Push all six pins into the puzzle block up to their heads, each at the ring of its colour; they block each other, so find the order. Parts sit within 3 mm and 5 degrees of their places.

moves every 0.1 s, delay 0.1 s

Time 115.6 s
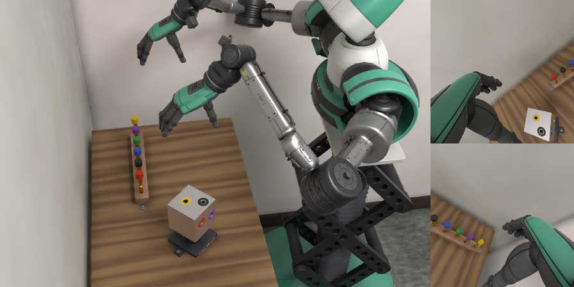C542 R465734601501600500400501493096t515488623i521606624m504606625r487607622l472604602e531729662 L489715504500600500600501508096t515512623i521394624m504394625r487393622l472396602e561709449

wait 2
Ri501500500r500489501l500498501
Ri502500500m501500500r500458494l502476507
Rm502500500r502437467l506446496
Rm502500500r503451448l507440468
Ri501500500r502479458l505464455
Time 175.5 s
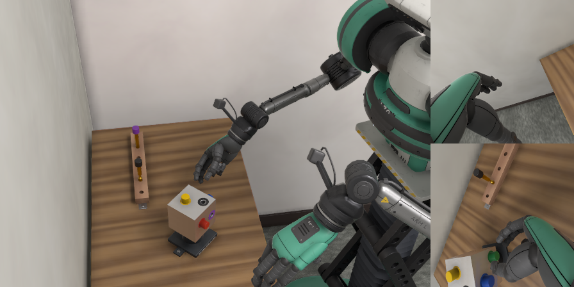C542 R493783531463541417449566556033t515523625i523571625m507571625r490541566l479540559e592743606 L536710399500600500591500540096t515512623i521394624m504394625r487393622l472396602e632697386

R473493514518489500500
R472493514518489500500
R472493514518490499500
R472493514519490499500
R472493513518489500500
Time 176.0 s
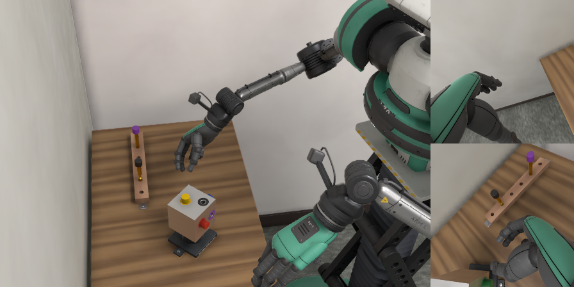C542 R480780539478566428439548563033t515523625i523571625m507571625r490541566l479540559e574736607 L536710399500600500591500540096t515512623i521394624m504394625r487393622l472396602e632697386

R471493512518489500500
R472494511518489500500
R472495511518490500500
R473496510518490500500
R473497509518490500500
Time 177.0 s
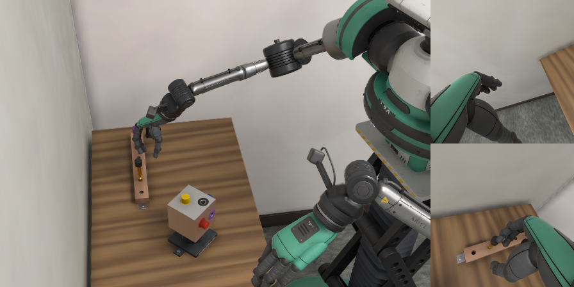C542 R454778552498598478416511554033t515523625i523571625m507571625r490541566l479540559e549727591 L536710399500600500591500540096t515512623i521394624m504394625r487393622l472396602e632697386

R484506503516490501500
R487506502513492501500
R492505501508495500500
R496502500
hold
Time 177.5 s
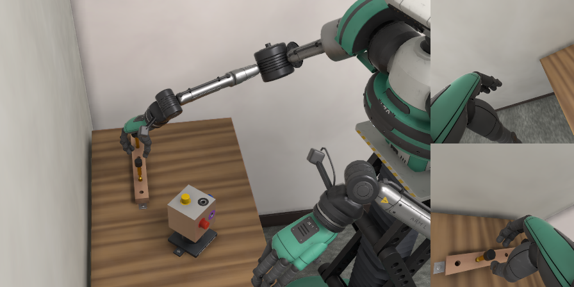C542 R447781554501600500410501543033t515523625i523571625m507571625r490541566l479540559e544725584 L536710399500600500591500540096t515512623i521394624m504394625r487393622l472396602e632697386

hold
hold
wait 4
R501504499
R501509499
R501513500
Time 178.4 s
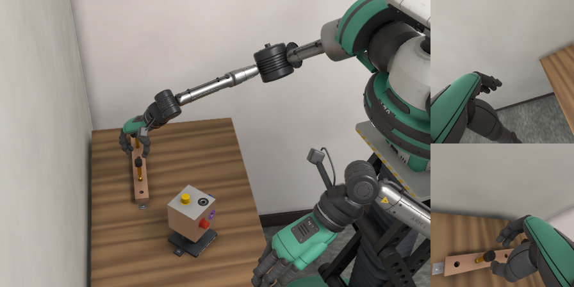C542 R447782553500600500410500543033t515523625i523571625m507571625r490541566l479540559e544726584 L536710399500600500591500540096t515512623i521394624m504394625r487393622l472396602e632697386

R501514500t500504500i500498500m500497500
R500514500t500506500i500496500m500495500
R500512500t500506500i500496500
R500508500t500505500i500496500m500495500
R501505500t500505500i500496500m500495500
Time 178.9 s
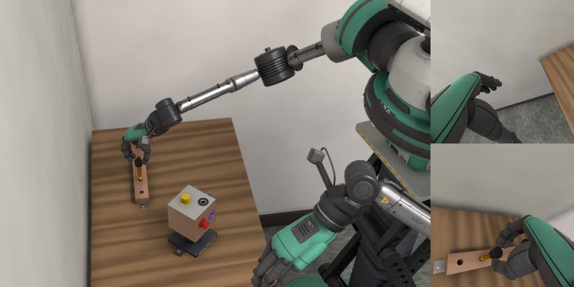C542 R448789553500600500410500543023t515528625i523567625m507566625r490541566l479540559e545728582 L536710399500600500591500540096t515512623i521394624m504394625r487393622l472396602e632697386

R500502500t500505500i500495500m500495500
Rt500505500i500495500m500495500
Rt500502499i500499500m500499500
Rt501509497i499497499m499497498r500500499
Rt502517494i499494498m499494497r500500497l500500497
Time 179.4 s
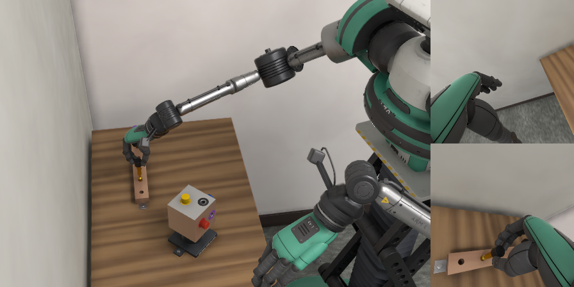C542 R448790553500600500410500543016t515532625i524563626m506562625r490541565l479540559e545728582 L536710399500600500591500540096t515512623i521394624m504394625r487393622l472396602e632697386

Rt502521493i499491497m499491496
Rr500500497
Ri498490496m500491496r500500497l501501498
Ri498489496l501501498
R500498500r500500497l500501498
R500495500e499496504
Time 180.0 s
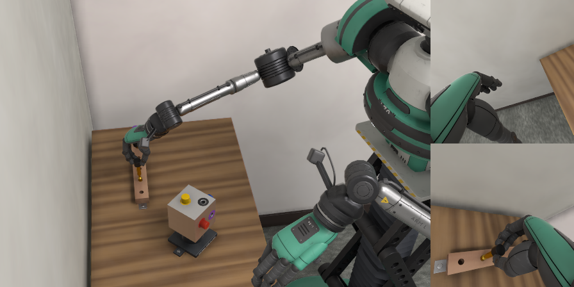C542 R448790553500600500410500543013t515534624i524563625m506561625r490541561l479541555e545728582 L536710399500600500591500540096t515512623i521394624m504394625r487393622l472396602e632697386

R500489500r500501497l500500498
R500484501
R501480500r500501498l500501498
R501477500
R503475497500498500500
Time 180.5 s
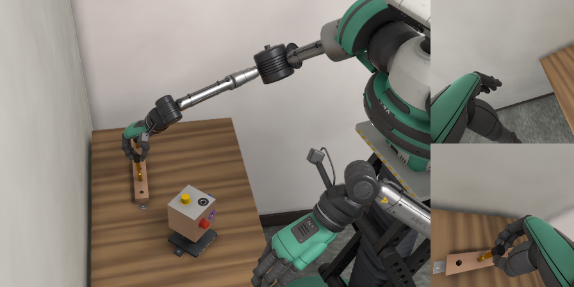C542 R448783553500600500410500543013t515534624i524563625m506561625r490541557l478541552e544725585 L536710399500600500591500540096t515512623i521394624m504394625r487393622l472396602e632697386

R508474493500495500500t501518494r499501499l500500499
R514473487500490500500
R520472482500485500500
R524471478500482500500
R527472475500482500500
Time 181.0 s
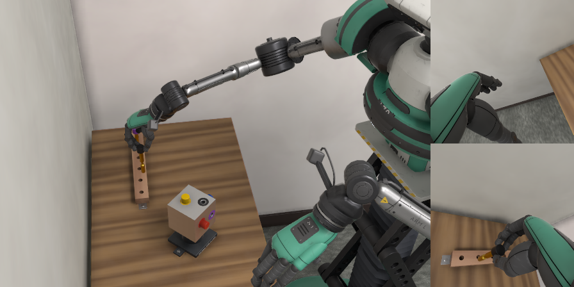C542 R454770547499600500404499528013t515534624i524563625m506561625r490542556l478542551e547723593 L536710399500600500591500540096t515512623i521394624m504394625r487393622l472396602e632697386

R529472472500482500500
R531472470500481499500e502491513
R533473468500481499500
R534474467500481499500
R535477465500481500500
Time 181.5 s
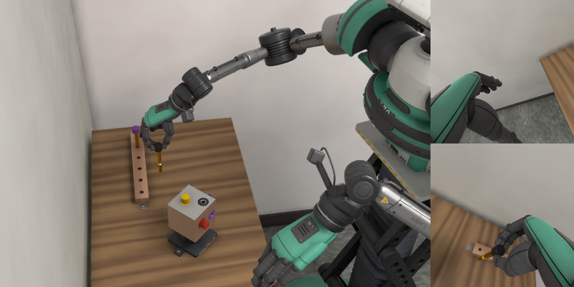C542 R467757534499600500400499499013t515534624i524563625m506561625r490542556l478542551e548721598 L536710399500600500591500540096t515512623i521394624m504394625r487393622l472396602e632697386

R534479465500481500500
R534483465500482499500
R533487465500482499500
R532491466499481500500
R529495467499481500500
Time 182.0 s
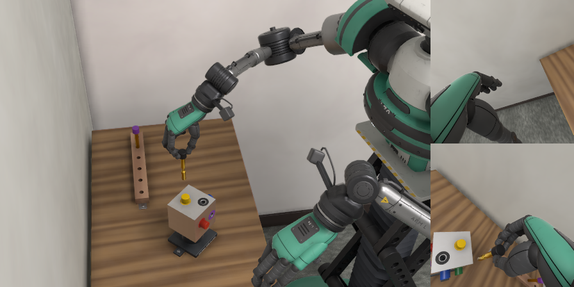C542 R486748515499600501407500464013t515534624i524563625m506561625r490542556l478542551e547721596 L536710399500600500591500540096t515512623i521394624m504394625r487393622l472396602e632697386

R524499471500484499500
R517502475500487500500
R510502482500491500500
R504501491
hold
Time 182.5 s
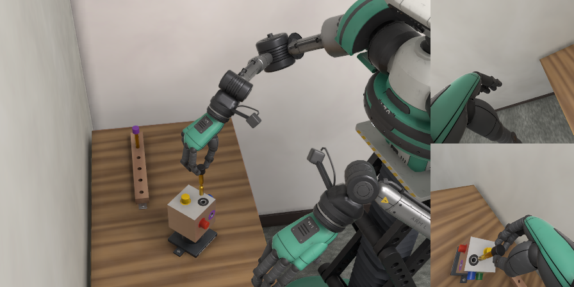C542 R495748502499600500417500444013t515534624i524563625m506561625r490542556l478542551e546723592 L536710399500600500591500540096t515512623i521394624m504394625r487393622l472396602e632697386

hold
hold
hold
R501502501499500500500
R501504502
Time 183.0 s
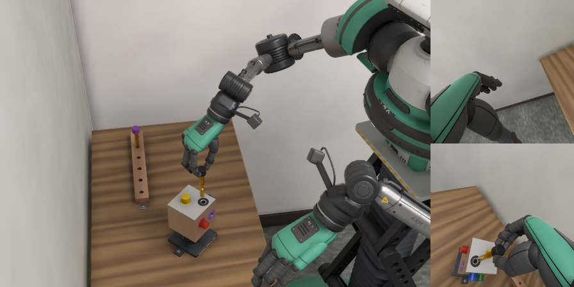C542 R495748502499600500417500444013t515534624i524563625m506561625r490542556l478542551e546723592 L536710399500600500591500540096t515512623i521394624m504394625r487393622l472396602e632697386

R502506502499500500500
R502507502
R502509501499500501500
R501509501
R501509500
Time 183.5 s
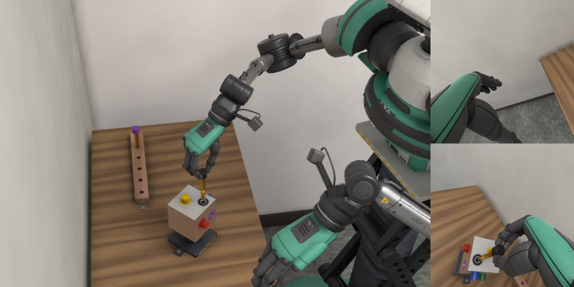C542 R496752503499600498417498444013t515534624i524563625m506561625r490542556l478542551e548724594 L536710399500600500591500540096t515512623i521394624m504394625r487393622l472396602e632697386

R500510500e501499502
R500512500
R499514501
R500518501
R500521500
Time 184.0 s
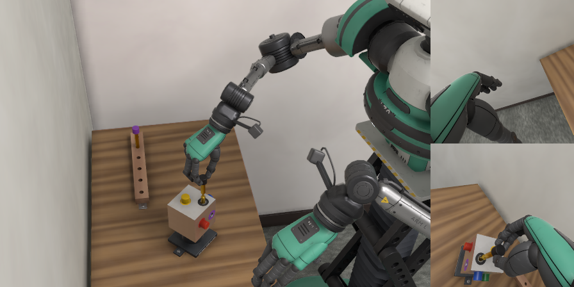C542 R495758503498600498417498444013t515534624i524563625m506561625r490542556l478542551e549725595 L536710399500600500591500540096t515512623i521394624m504394625r487393622l472396602e632697386

R501523500
R500524500
R500524500
R500522500
R500519500
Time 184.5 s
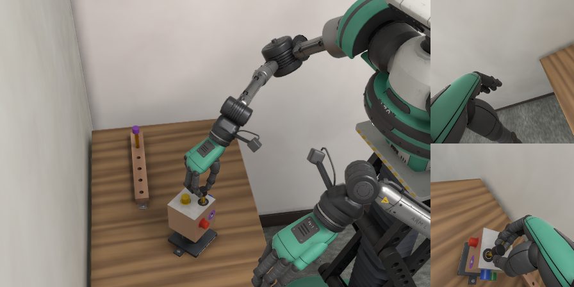C542 R496769503499600499417498444013t515534624i524563625m506561625r490542556l478542551e552728595 L536710399500600500591500540096t515512623i521394624m504394625r487393622l472396602e632697386

R500516500
R500513500
R500510500
hold
hold
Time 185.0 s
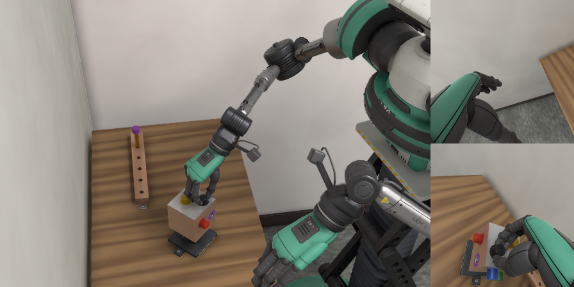C542 R495775503498600498417497444013t515534624i524563625m506561624r490542556l478542551e553730594 L536710399500600500591500540096t515512623i521394624m504394625r487393622l472396602e632697386

R500505500
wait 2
R500503500t500509497i499494498m500496498
R500500501500500500500t500499500i500499500m500499500
Ri500501500m500501500
Rt500499500i500502500m500502500
R501500500t500499500i500502500m500503500
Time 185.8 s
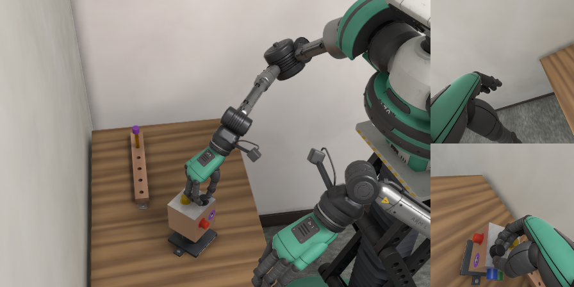C542 R495775503498600498417497444017t515531624i524564625m506562625r490542556l478542551e553730595 L536710399500600500591500540096t515512623i521394624m504394625r487393622l472396602e632697386

Rt500498500i500503500m500503500
Rt500493500i500505500m500505500r500500503l500499503
Rt500494500r500499504
Ri499501500m500502501r501497504l501498506
R499499499t500499500r500499505
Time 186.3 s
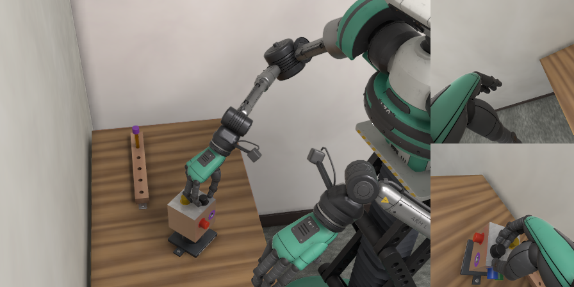C542 R496775503498600498417497444028t515526624i524570625m506568625r490541559l478541554e553730595 L536710399500600500591500540096t515512623i521394624m504394625r487393622l472396602e632697386

Rl500500503
R500499500r500501503l500500502
Rr500500502
Rr500500502l501500501
Rl501500501
R500498500t500498500i500502500m500503500r500500501
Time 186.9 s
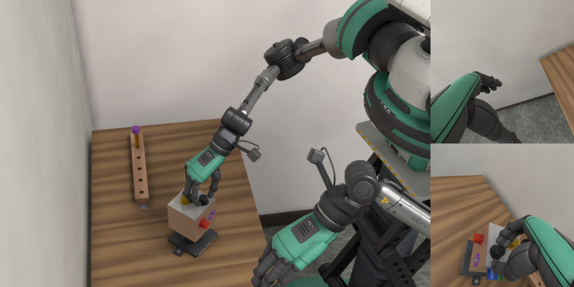C542 R496775503498600498417497444028t515525624i523569625m506568626r490541565l479540559e553730594 L536710399500600500591500540096t515512623i521394624m504394625r487393622l472396602e632697386

R500495500
R500489500
R500484500
R495483509500501500500
R485488525500503500500
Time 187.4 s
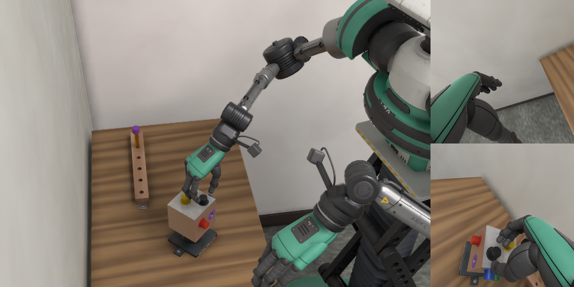C542 R495769504498600498417497444033t514523624i523570625m506571626r490541566l479539559e552728595 L536710399500600500591500540096t515512623i521394624m504394625r487393622l472396602e632697386

R476496539500505499500
R470502547500507499500
R469505550500508499500
R469506551500508500500e506484521
R469507550500508500500e505485518
